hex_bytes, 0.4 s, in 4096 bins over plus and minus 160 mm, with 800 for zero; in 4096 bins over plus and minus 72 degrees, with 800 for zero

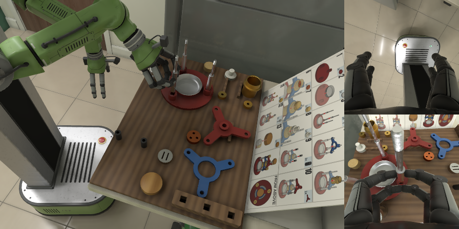R 34 569 527, 66 71 -23, -33 0 -94, 9, tips 18 -14 130, 18 11 131, -18 5 130, -18 -6 130. L -252 831 752, 0 100 0, 2 0 -100, 126, tips 18 74 147, 18 -74 147, -18 -74 147, -18 74 147. Base. Camera 1526, 5 81 58, 100 -6 0

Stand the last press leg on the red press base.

7787EE8718008187ECFFF800800800800800800800800800800800800800800800800800800000800800800800800800800800800800800800800800800
